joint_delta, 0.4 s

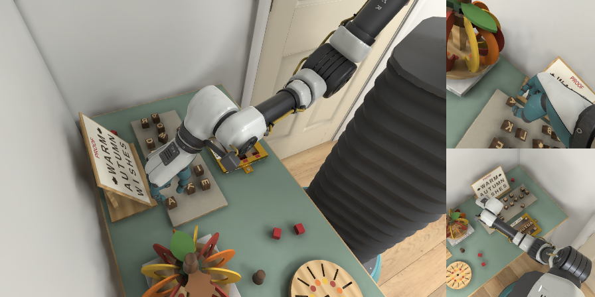R joints 17 12 78 2 -60 16, 541 -347 64, 0 0 -100, 96 -28 0, 15, tips 15 26 124, 15 68 125, 6 44 73, -10 40 66, -22 39 60. Torso joints 438. Base. Camera 707 -90 597, -50 -38 -78, -68 73 8

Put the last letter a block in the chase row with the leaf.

R508497481496514500501t500500500i500500500m500500500r500500500l500500500 B500500500
